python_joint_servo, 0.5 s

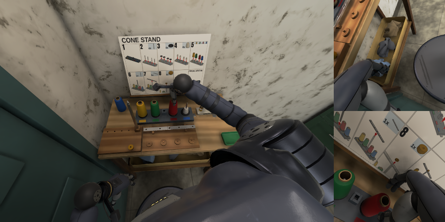R joints 17 45 -18 121 20 -95 56, 498 -330 154, 0 0 -100, 88 -47 0, 54, tips 15 12 125, 24 81 126, 6 81 125, -10 41 59, -22 41 53. L joints -15 14 -25 123 20 -88 -38, 267 97 -22, -13 25 -96, -34 90 28, 96, tips 15 12 123, 21 -106 124, 4 -106 125, -13 -107 122, -28 -104 102. Torso joints 737. Base. Head -33 52. Camera 113 -41 661, 52 -33 -79, -54 -84 0
right.servo_j([0.293, 0.781, -0.313, 2.106, 0.343, -1.658, 0.984])
right.gripper.move(0.054)
right.move_thumb(0.015, 0.012, 0.125)
right.move_index(0.024, 0.081, 0.126)
right.move_middle(0.006, 0.081, 0.125)
right.move_ring(-0.010, 0.041, 0.059)
right.move_little(-0.022, 0.041, 0.053)
left.servo_j([-0.265, 0.242, -0.439, 2.151, 0.351, -1.540, -0.659])
left.gripper.move(0.096)
left.move_thumb(0.015, 0.012, 0.123)
left.move_index(0.021, -0.106, 0.124)
left.move_middle(0.004, -0.106, 0.125)
left.move_ring(-0.013, -0.107, 0.122)
left.move_little(-0.028, -0.104, 0.102)
torso.move(0.737)
base.move(0.000, 0.000, 0.000)
head.move(-0.569, 0.909)

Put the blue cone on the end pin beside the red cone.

right.servo_j([0.624, 0.631, -0.449, 2.084, 0.401, -1.872, 0.890])
right.gripper.move(0.056)
right.move_thumb(0.015, 0.011, 0.125)
right.move_index(0.024, 0.082, 0.126)
right.move_middle(0.006, 0.082, 0.125)
right.move_ring(-0.010, 0.040, 0.066)
right.move_little(-0.022, 0.040, 0.057)
left.servo_j([-0.265, 0.242, -0.440, 2.152, 0.350, -1.540, -0.659])
head.move(-0.566, 0.910)
